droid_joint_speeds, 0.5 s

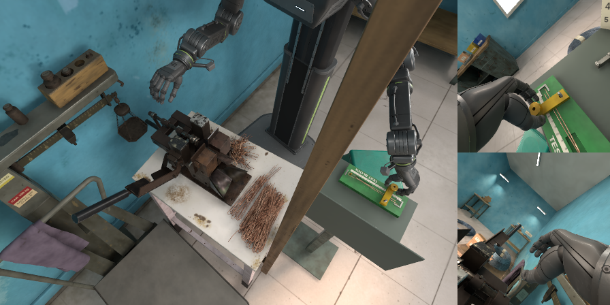R joints 2 12 -21 118 -6 -38 17, 536 -83 285, 64 18 -74, 72 20 67, 35, tips 12 15 105, 18 63 106, 3 63 105, -10 64 102, -23 65 92. L joints -35 16 42 106 5 -76 74, 155 561 82, 4 -11 -99, 20 -97 12, 28, tips 13 -19 105, 20 -59 105, 5 -59 105, -9 -34 55, -18 -33 50. Torso joints 859. Base. Camera 771 460 925, -33 -38 -87, -73 69 -2

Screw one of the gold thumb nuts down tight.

[0.00, 0.01, 0.00, 0.01, 0.01, -0.01, 0.00, 0.56, 0.000, 0.000, 0.000, 0.000, 0.000, 0.000, 0.000, 0.000, 0.000, 0.000, 0.000, 0.000, 0.000, 0.000, 0.000, -0.61, 1.16, -0.71, -0.10, 0.93, -0.08, 1.82, 0.94, 0.003, -0.029, -0.010, -0.002, 0.013, -0.004, 0.000, 0.012, -0.005, 0.000, 0.000, -0.006, -0.001, 0.000, -0.004, -0.003, 0.000, 0.000, 0.000]
